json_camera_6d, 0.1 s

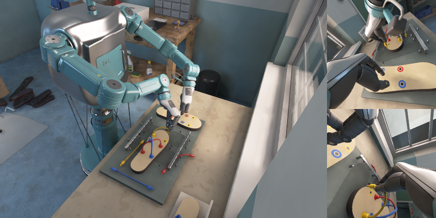R 25 93 996, -24 93 28, 75 36 -55, 0, tips 15 42 126, 16 56 127, 6 45 63. L 98 10 1129, -18 75 64, -5 -66 75, 9, tips 15 -30 125, 16 -64 126, 7 -44 75. Base. Camera 817, 3 -76 -65
{"right": {"position": [0.025, 0.093, 0.996], "rotation": [0.610, -0.082, 0.788, 0.754, 0.364, -0.547], "gripper": 0.000, "thumb": [0.015, 0.042, 0.126], "index": [0.016, 0.056, 0.127], "middle": [0.006, 0.045, 0.063]}, "left": {"position": [0.098, 0.010, 1.129], "rotation": [-0.981, -0.105, -0.161, -0.053, -0.657, 0.752], "gripper": 0.009, "thumb": [0.015, -0.030, 0.125], "index": [0.016, -0.064, 0.126], "middle": [0.007, -0.044, 0.075]}, "base": [0.000, 0.000, 0.000]}

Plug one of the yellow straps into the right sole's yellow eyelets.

{"right": {"position": [0.022, 0.096, 0.989], "rotation": [0.523, 0.013, 0.852, 0.813, 0.293, -0.503], "gripper": 0.000, "thumb": [0.016, 0.058, 0.121], "index": [0.019, 0.039, 0.120], "middle": [0.006, 0.045, 0.063]}, "left": {"position": [0.098, 0.010, 1.129], "rotation": [-0.981, -0.105, -0.161, -0.053, -0.657, 0.752], "gripper": 0.009, "thumb": [0.015, -0.029, 0.125], "index": [0.015, -0.065, 0.126], "middle": [0.007, -0.044, 0.074]}, "base": [0.000, 0.000, 0.000]}
